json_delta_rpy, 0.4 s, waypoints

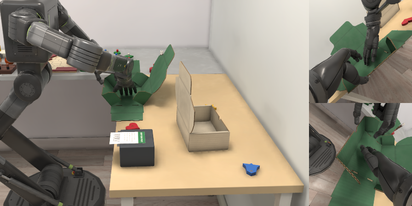R 371 -100 804, 0 -13 -99, 5 99 -13, 29, tips 56 104 75, 27 143 97, 4 153 102, -17 144 97, -40 123 85. L 307 11 880, 31 -8 -95, -92 23 -32, 63, tips 16 -8 124, 23 -86 126, 6 -85 125, -10 -40 66, -21 -39 60. Base. Camera 428 -1575 1455, 5 91 -40, 100 -5 1

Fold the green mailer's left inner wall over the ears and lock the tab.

{"right": {"position": {"x": -0.4, "y": -1.7, "z": -4.3}, "rotation": {"roll": -1.5, "pitch": 0.4, "yaw": 0.1}, "grip": 0.15, "thumb": {"thumb_x": 0.0, "thumb_y": 0.6, "thumb_z": 0.3}, "index": {"index_x": 0.1, "index_y": 0.6, "index_z": -0.6}, "middle": {"middle_x": 1.0, "middle_y": -7.8, "middle_z": 8.3}, "ring": {"ring_x": -0.1, "ring_y": 0.8, "ring_z": 0.3}, "little": {"little_x": 0.1, "little_y": -0.5, "little_z": 0.8}}, "left": {"position": {"x": 0.6, "y": 13.4, "z": -29.7}, "rotation": {"roll": 0.2, "pitch": -0.1, "yaw": 0.5}, "grip": 0.66, "thumb": {"thumb_x": -0.3, "thumb_y": 0.0, "thumb_z": 0.0}, "index": {"index_x": 0.0, "index_y": -0.2, "index_z": 0.0}, "middle": {"middle_x": 0.0, "middle_y": -0.2, "middle_z": 0.0}, "ring": {"ring_x": 0.0, "ring_y": 0.0, "ring_z": 0.1}, "little": {"little_x": 0.3, "little_y": 0.0, "little_z": 0.1}}, "base": {"forward": -0.1, "left": -0.3, "turn_left": 0.0}}
